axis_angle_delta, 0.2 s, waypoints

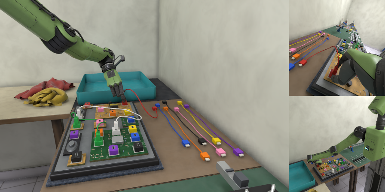R 353 -571 68, -3 -27 -96, -100 -4 4, 14, tips 16 27 124, 15 67 125, 7 44 65, -10 42 58. Base. Camera -485 -531 359, 93 -16 -32, -17 -99 -1

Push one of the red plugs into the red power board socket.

position: -0.2 -0.1 1.4; rotation: -0.91 -0.25 0.32 5.2; gripper: 0.9; thumb: -0.1 0.3 0.0; index: 0.0 -0.3 0.0; middle: -0.1 0.0 0.8; ring: 0.0 -0.2 0.9
base: 0.0 0.0 0.0
